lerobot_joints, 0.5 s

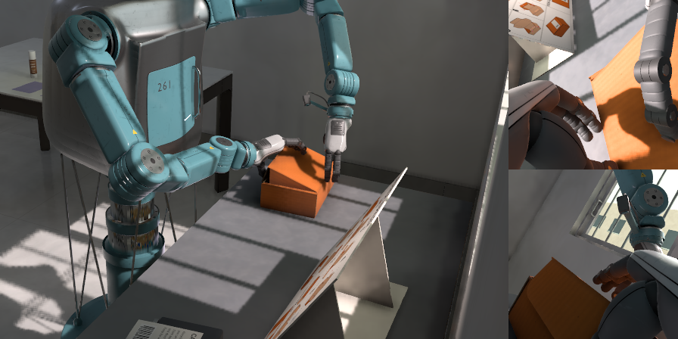R joints 54 21 -95 105 -31 -27 94, 375 147 81, 17 64 -75, 52 59 62, 96, tips 14 -10 122, 21 106 124, 4 106 125. L joints -65 147 37 97 -59 20 151, 495 172 80, -6 14 -99, -42 89 15, 37, tips 15 -21 124, 21 -73 125, 4 -72 125. Torso joints 299. Base. Camera 991 -1230 763, -41 81 -42, 88 47 5
{"right_j1.pos": 53.9, "right_j2.pos": 20.5, "right_j3.pos": -95.0, "right_j4.pos": 105.0, "right_j5.pos": -31.1, "right_j6.pos": -27.1, "right_j7.pos": 94.4, "right_grip.pos": 100, "right_thumb_x.pos": 14.3, "right_thumb_y.pos": -9.6, "right_thumb_z.pos": 122.5, "right_index_x.pos": 21.3, "right_index_y.pos": 105.5, "right_index_z.pos": 124.3, "right_middle_x.pos": 4.1, "right_middle_y.pos": 106.0, "right_middle_z.pos": 125.2, "left_j1.pos": -65.1, "left_j2.pos": 147.1, "left_j3.pos": 37.5, "left_j4.pos": 96.6, "left_j5.pos": -58.6, "left_j6.pos": 19.9, "left_j7.pos": 151.3, "left_grip.pos": 38, "left_thumb_x.pos": 15.3, "left_thumb_y.pos": -20.8, "left_thumb_z.pos": 124.0, "left_index_x.pos": 21.2, "left_index_y.pos": -72.7, "left_index_z.pos": 125.4, "left_middle_x.pos": 3.8, "left_middle_y.pos": -72.3, "left_middle_z.pos": 125.2, "t1.pos": 299.0, "forward.pos": 0.0, "left.pos": 0.0, "turn_left.pos": 0.0}

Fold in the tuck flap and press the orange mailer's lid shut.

{"right_j1.pos": 72.5, "right_j2.pos": 13.8, "right_j3.pos": -104.6, "right_j4.pos": 109.6, "right_j5.pos": -4.9, "right_j6.pos": -42.1, "right_j7.pos": 82.6, "right_grip.pos": 100, "right_thumb_x.pos": 11.3, "right_thumb_y.pos": -6.6, "right_thumb_z.pos": 122.5, "right_index_x.pos": 21.2, "right_index_y.pos": 105.1, "right_index_z.pos": 124.6, "right_middle_x.pos": 4.1, "right_middle_y.pos": 106.1, "right_middle_z.pos": 125.2, "left_j1.pos": -66.0, "left_j2.pos": 146.6, "left_j3.pos": 37.5, "left_j4.pos": 96.8, "left_j5.pos": -58.6, "left_j6.pos": 19.4, "left_j7.pos": 150.7, "left_grip.pos": 34, "left_thumb_x.pos": 18.9, "left_thumb_y.pos": -24.7, "left_thumb_z.pos": 125.0, "left_index_x.pos": 22.1, "left_index_y.pos": -71.8, "left_index_z.pos": 125.3, "left_middle_x.pos": 3.9, "left_middle_y.pos": -72.4, "left_middle_z.pos": 125.1, "t1.pos": 298.5, "forward.pos": 0.0, "left.pos": 0.1, "turn_left.pos": 0.0}
